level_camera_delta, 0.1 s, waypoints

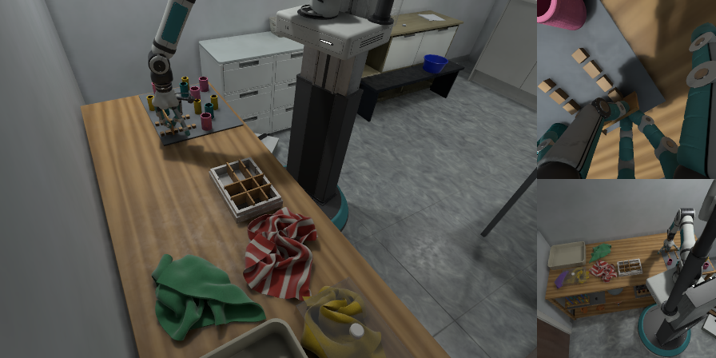R -356 707 1063, 0 100 0, -87 0 -49, 2, tips 0 -8 146, 107 -35 134, 6 7 146, -6 7 147, -107 -35 134. Base. Camera 769, 3 68 73, 100 -5 0

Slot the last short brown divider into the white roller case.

R513460491500500500507t500522485i492503506m488484486r512484486l508503506 B500500500
